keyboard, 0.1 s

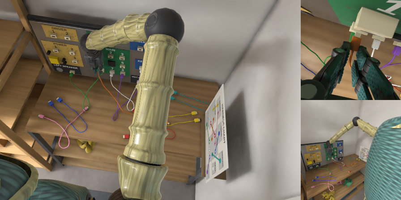R -209 981 781, 3 99 15, 99 -1 -13, 15. Camera 1954, 7 85 52, 100 -8 0

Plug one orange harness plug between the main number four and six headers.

> d1 w1 x15
